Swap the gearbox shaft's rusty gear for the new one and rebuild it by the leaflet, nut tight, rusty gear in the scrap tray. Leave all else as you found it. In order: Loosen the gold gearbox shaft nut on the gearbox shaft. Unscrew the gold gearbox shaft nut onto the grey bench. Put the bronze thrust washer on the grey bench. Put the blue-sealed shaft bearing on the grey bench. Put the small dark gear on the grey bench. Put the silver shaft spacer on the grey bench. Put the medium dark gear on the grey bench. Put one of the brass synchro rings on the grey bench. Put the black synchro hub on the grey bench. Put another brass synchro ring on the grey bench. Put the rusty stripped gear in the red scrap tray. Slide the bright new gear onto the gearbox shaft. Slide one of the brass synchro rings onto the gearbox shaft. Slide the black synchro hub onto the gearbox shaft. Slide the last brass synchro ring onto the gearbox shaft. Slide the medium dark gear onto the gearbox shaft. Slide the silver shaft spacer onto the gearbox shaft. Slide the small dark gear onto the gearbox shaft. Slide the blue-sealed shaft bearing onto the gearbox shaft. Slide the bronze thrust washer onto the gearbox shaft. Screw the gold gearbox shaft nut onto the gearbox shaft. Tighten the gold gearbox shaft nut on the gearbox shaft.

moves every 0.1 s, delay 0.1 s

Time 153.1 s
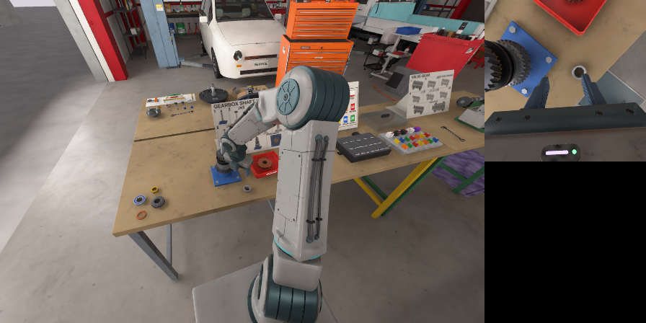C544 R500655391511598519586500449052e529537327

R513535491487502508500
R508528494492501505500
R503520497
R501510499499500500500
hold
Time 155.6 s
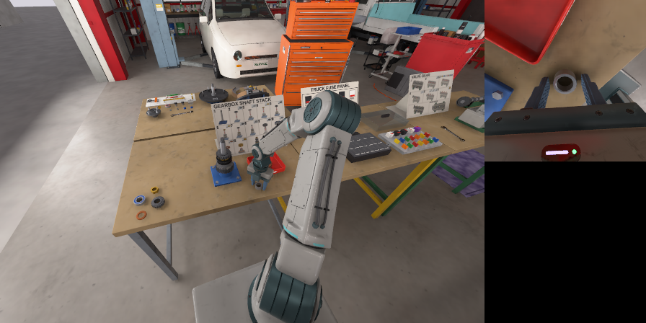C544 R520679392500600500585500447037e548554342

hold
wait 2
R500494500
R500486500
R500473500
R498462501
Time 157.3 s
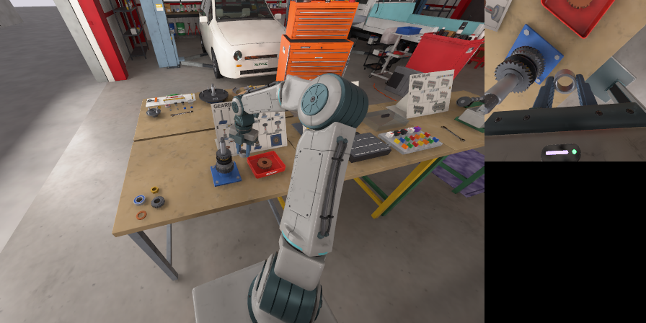C544 R499633402500600500587500451034e539542331

R466467517500498500500
R466472518500498500500
R469479516500498500500
R475487512500498500500
R485498507
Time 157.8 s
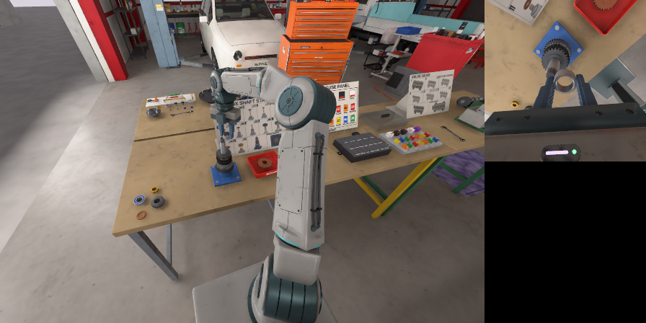C544 R482616411500600500589500455034e529546338

R493507504
hold
hold
hold
R500506499
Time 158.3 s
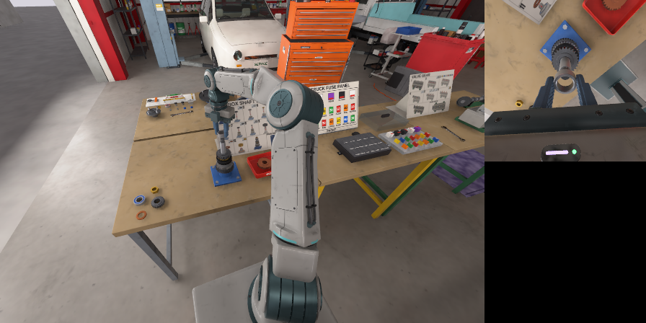C544 R477617413500600500590500456034e526548341

R500513499
R501519500
R500522500
R500526500
R500529500
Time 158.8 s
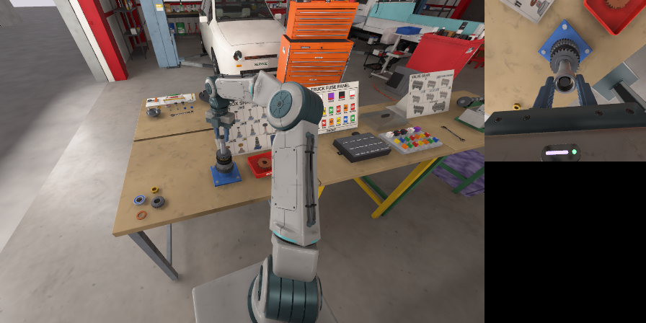C544 R477625413500600500590500456034e527550342

R500531499
R500529499
R500521499
R500513499
R500506499
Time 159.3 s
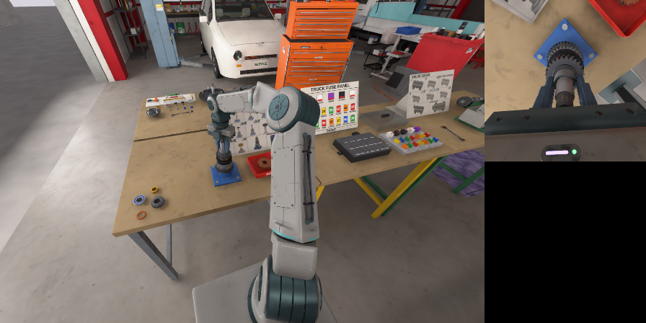C544 R477639413500600500590500456034e527554346

hold
hold
R500502499500500500518
hold
hold
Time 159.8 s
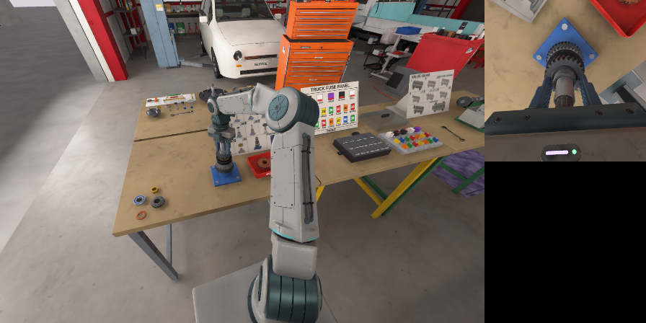C544 R477641413500600500590500456052e527554346

hold
R499496498
R496493493
R490488484
R483485474500499500500
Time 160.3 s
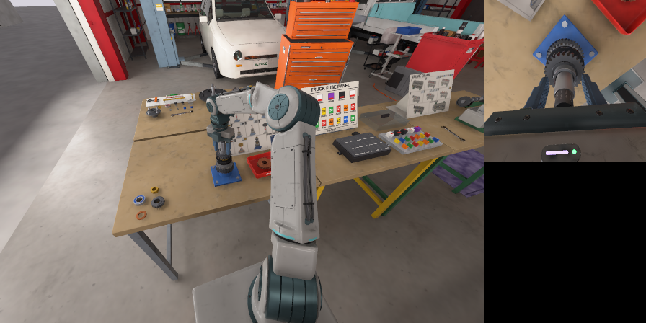C544 R476639411500600500590500456052e527553345

R473492471500497500500
R464507472500494500500
R457520475499493500500e482507507
R455524477499493500500
R455525477500492500500
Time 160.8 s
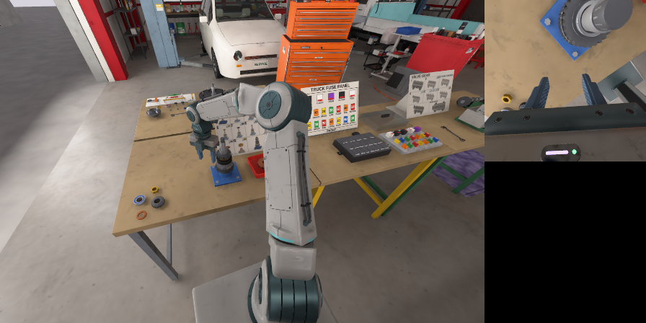C544 R458641397500600500593500464052e521549342

R455525476500492500500
R455524477500493500521
R456524478500493500500
R455523477500492501500
R454521476500492501500
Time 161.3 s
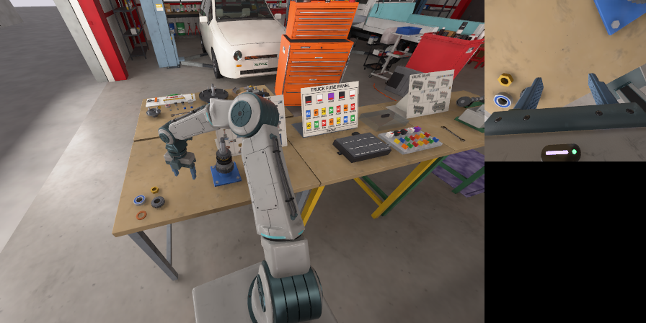C544 R434655385500600500597499477073e505557346

R454520476500492500500
R454519476500492500500
R455519477500493500500
R459520479501494501500
R469520484501495501500
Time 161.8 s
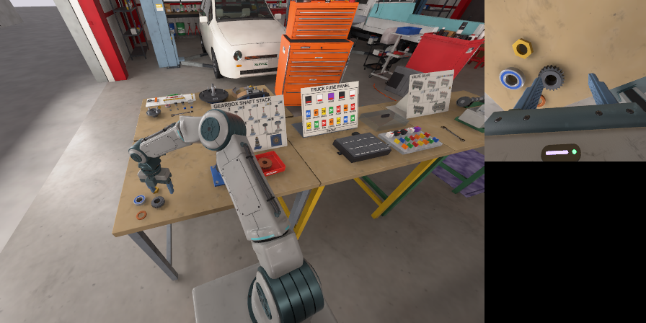C544 R410665373501600500600499491073e486567347

R484518491
R495513498
R500506500
hold
hold
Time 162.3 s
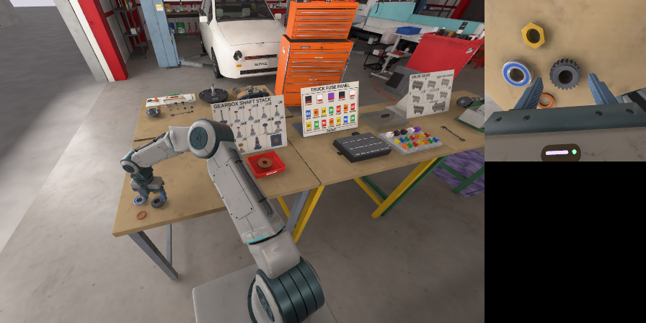C544 R403672369500600500600500495073e478573347

hold
R500503500
R500508500
R500513500
R500515500
R500513499
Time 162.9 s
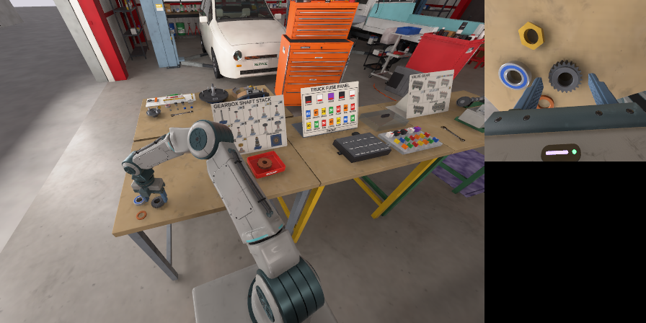C544 R403675369500600500600500495073e478575347

R500509499
R501505500
Re502503503
hold
R500499500499500500473
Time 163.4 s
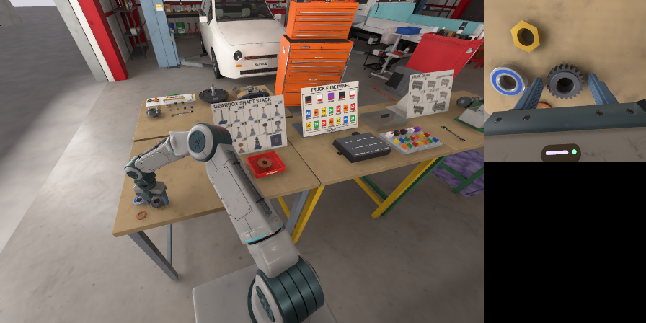C544 R404680369500600500600500495073e477577348

hold
R500500500500500500500
hold
hold
hold
R500494500
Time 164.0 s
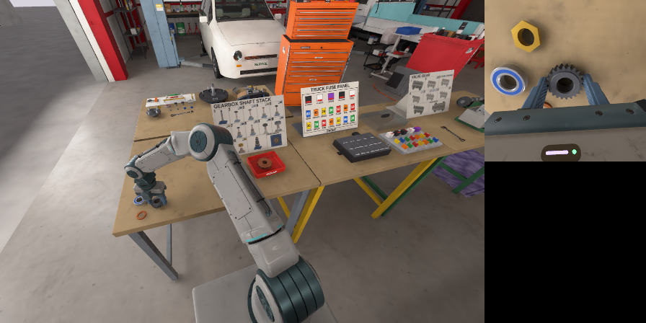C544 R403680369500600500600500495057e477578349

R502486501
R508473505500501500500
R516463510500503500500
R525461516500504500500
R531463519500505500500
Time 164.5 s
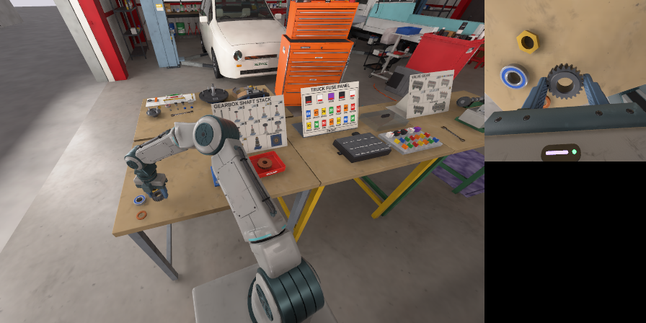C544 R408668372500600500600500492057e482571348

R534464521500506500500
R535464520500506500500
R534465520500505500500
R534465521500505499500
R534465521500506499500
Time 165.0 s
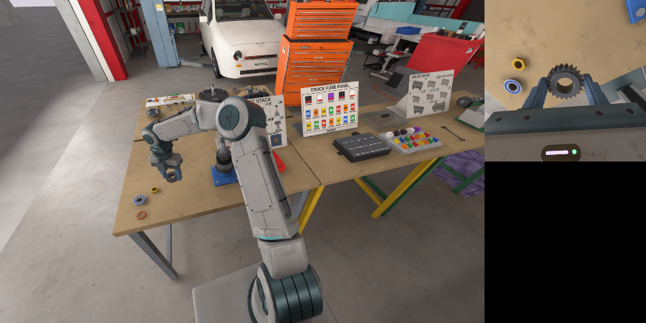C544 R426649383499600500598501482057e498558346

R534465521500506500500
R534465521500506500500
R535465521500506500500
R536467522500506500500
R538470523500506500500
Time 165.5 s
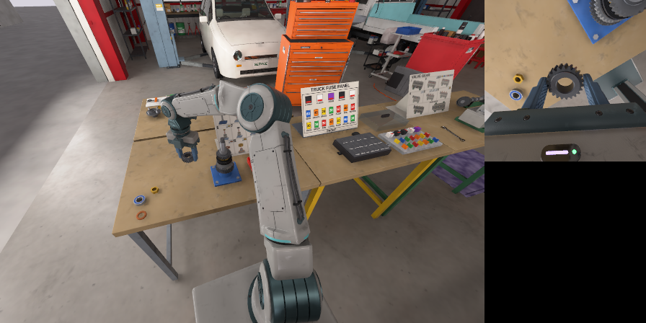C544 R445630394500600500596500471057e511550341

R539473524500506499500e521496498
R540476524500506499500e520498500
R541479525500506500500e518499500
R541482525500505500500
R537486523500505500500
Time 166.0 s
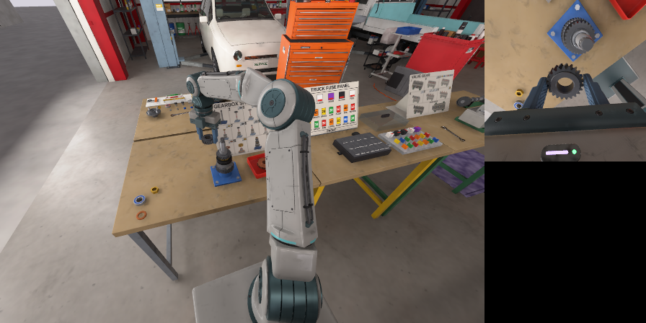C544 R466618407500600500592500461057e521547340

R530492518500504500500
R519501511
R509507505500501500500
R503506502
hold
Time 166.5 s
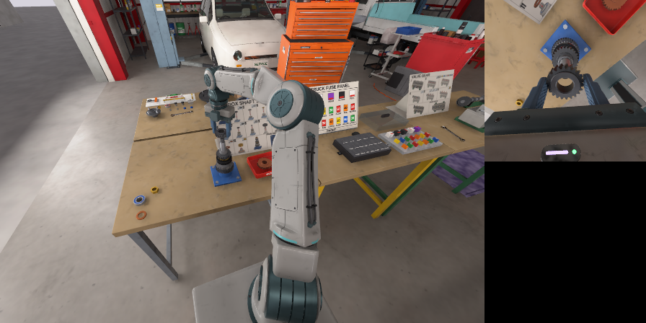C544 R477617413500600500590500456057e526548341

hold
hold
R500504499
R500510499
R500516499
R500519500
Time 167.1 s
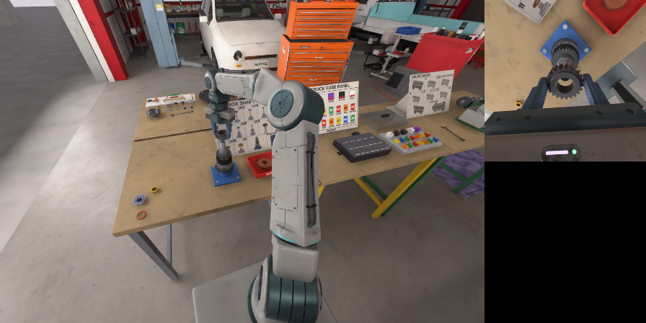C544 R477619413500600500590500456057e527549341

R500521500
R499521500
R499522499
R500521499
R500515500
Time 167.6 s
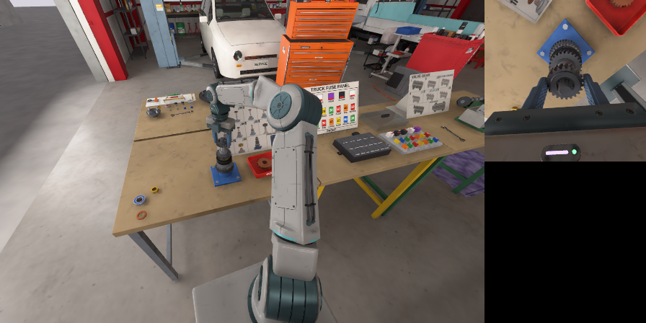C544 R477631413500600500590500456057e527552344

R500509500
R500504500
hold
hold
R501501499500500500516
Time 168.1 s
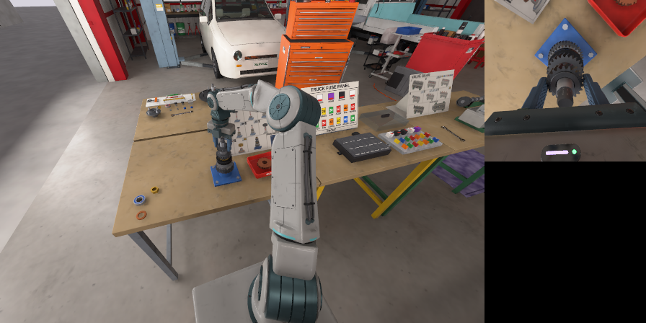C544 R477636413500600500590500456057e527553345

hold
R500500500
hold
R498498497
R497494492
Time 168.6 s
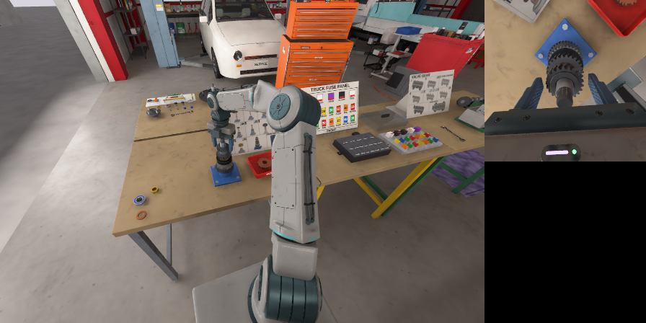C544 R477636413500600500590500456073e527553345

R492489485
R485485477500499500500
R476493474500498500500
R467509478500496500500
R459521482500494500500
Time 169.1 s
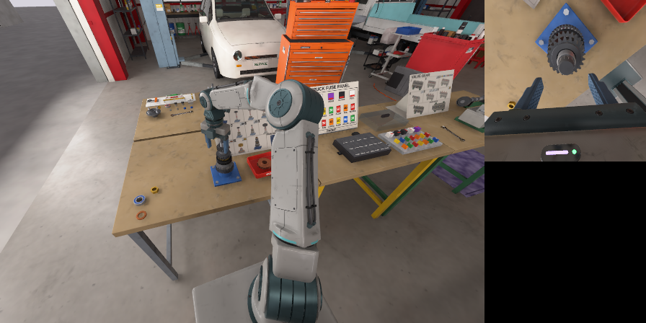C544 R471632404500600500590501457073e525547340

R455524483499493500500
R453522483500493500500
R453520483500494500500
R452519483500494500500
R451518483500493500500e470518509
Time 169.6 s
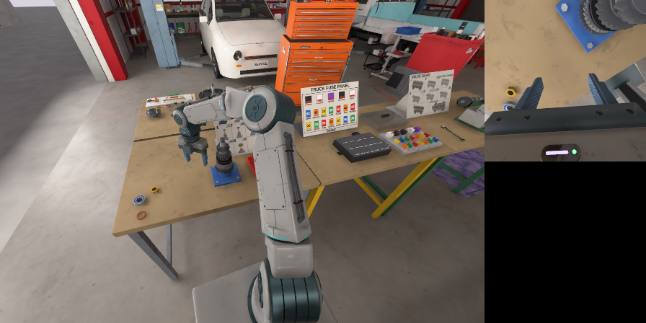C544 R447643395500600500595500468073e512553345

R451517483500493500495e469519508
R452517482500493500500e467519505
R452517482500493501500e466520503
R452517482500493501500e464522501
R452518483501494500500e463524499
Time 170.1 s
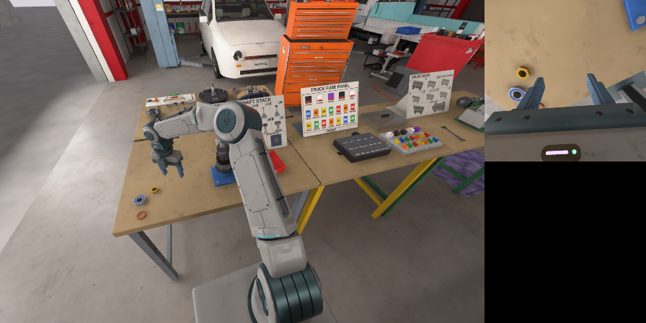C544 R421653386500600499598500481068e494564348

R452518483501494500500
R451518482500493501500
R452517483500493501500
R454518484500494500500
R459521485500495500500
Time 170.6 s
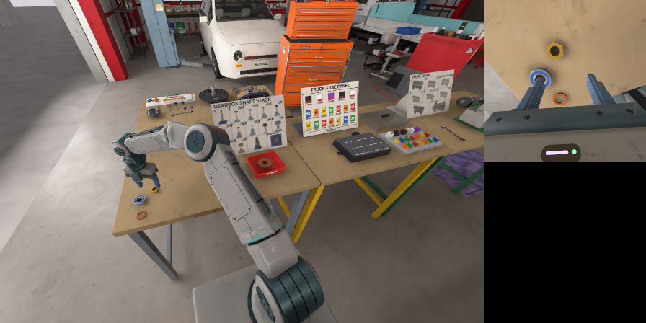C544 R395662377500600500600500493068e473578346

R470521489501496500500
R484518495501497501500
R495512498
hold
R500501500
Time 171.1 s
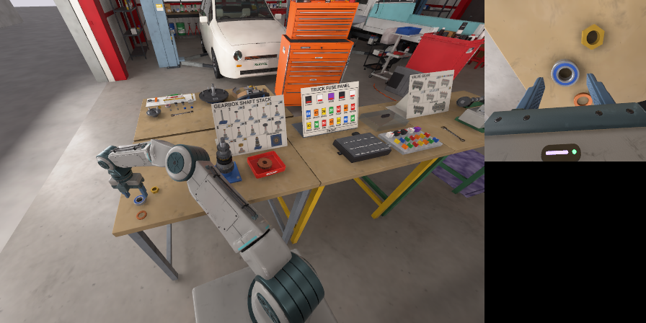C544 R381672372500600500600500500068e461590342

hold
hold
R500504500
R500508500
R500513500
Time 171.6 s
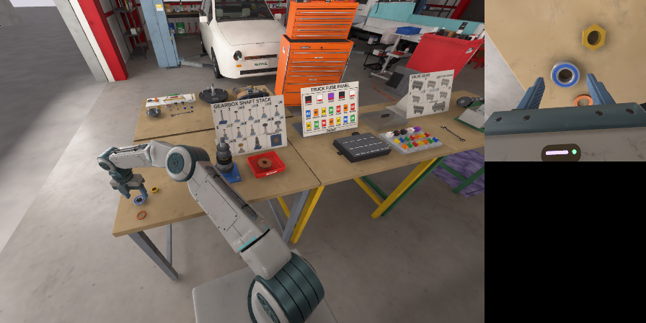C544 R381673372500600500600500500068e461590342

R500515500
R500514500
R500510500
R500505500
hold
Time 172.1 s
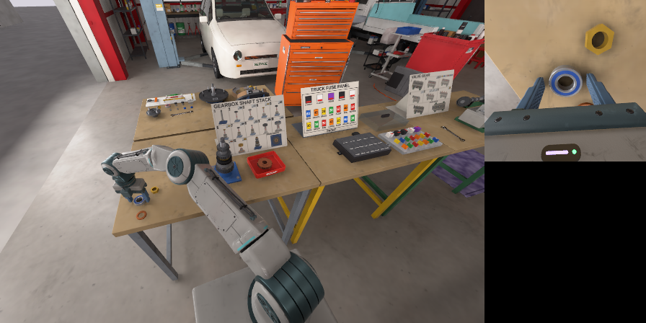C544 R381679372500600500600500500068e460594343

hold
R500499500500500500473
hold
hold
hold
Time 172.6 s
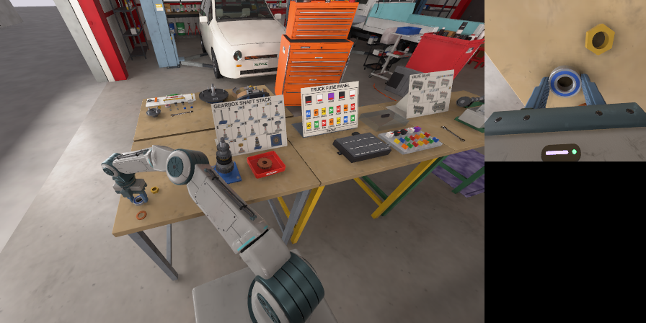C544 R381680372500600500600500500050e460594343

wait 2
R501493500
R503485501500501500500
R512474505500502500500
R522467509500503500500
R533467514500504500500
R540471517499505500500
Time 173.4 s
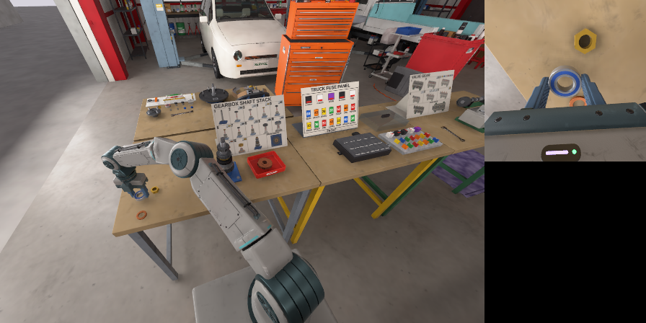C544 R386670374500600500600500497050e465586344

R543473519499506500500e538472512
R544473520500506499500
R544473519500506499500
R543473518500506500500
R543473519500505500500
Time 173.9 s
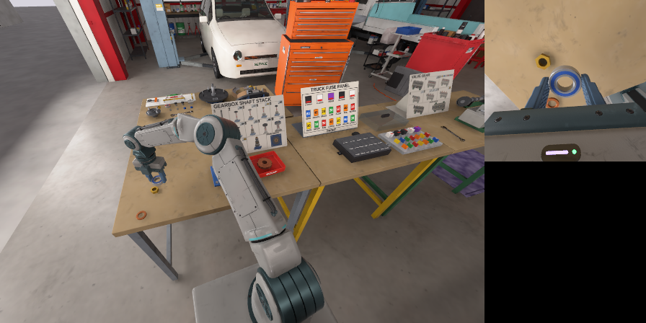C544 R408656384500600500599500487050e484570348

R543473519499505500500
R543473519499506500500
R543473519500506500500
R544473519500506499500
R543473519500506499500
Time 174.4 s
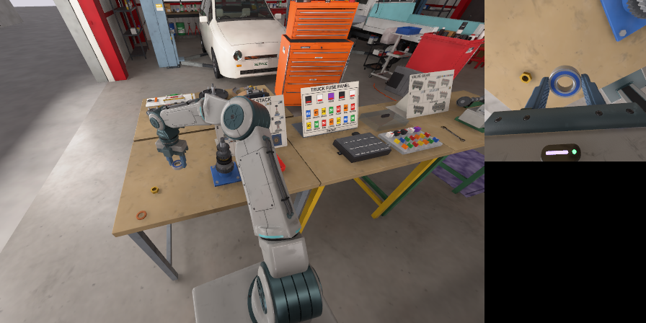C544 R431641394499600500597501476050e502558347

R543473519500506500500
R543473519500506500500
R543473519500505500500
R543473519500505499500e524493495
R543473519500506499500
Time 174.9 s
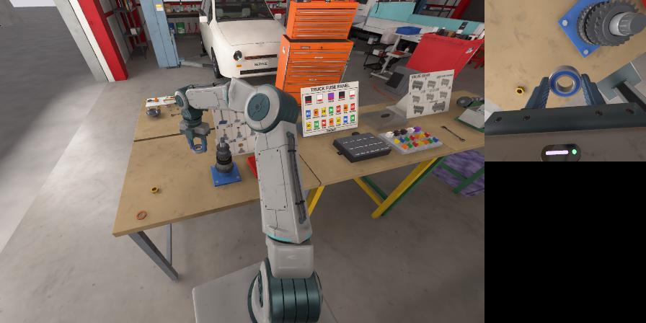C544 R455627404499600500594500466050e516551343

R543475518500506500500
R537479516500505500500
R529485513500504500500
R518497508
R509506504500501500500
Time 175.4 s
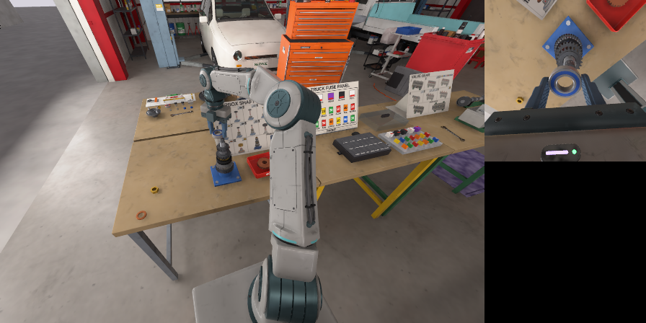C544 R475615413500600500590500457050e525548341

R503507501
hold
hold
hold
R500504500
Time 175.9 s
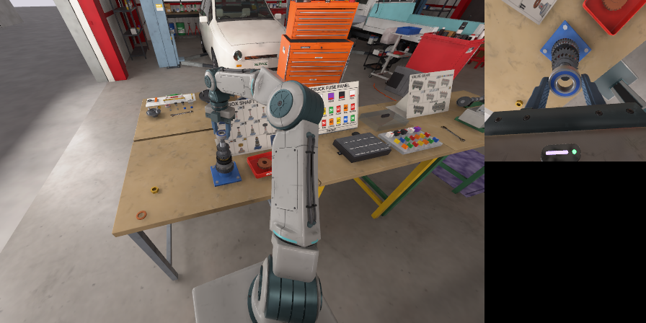C544 R477618413500600500590500456050e526549341

R500510500
R500516499
R500519499
R500520500
R500518500
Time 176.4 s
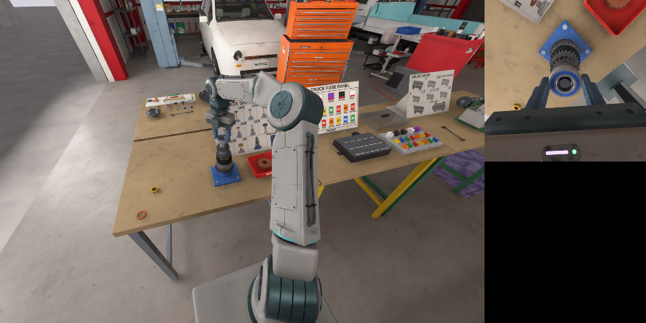C544 R477625413500600500590500456050e527550342

R500514500
R500510500
R500505500
hold
hold
R500501500500500500518
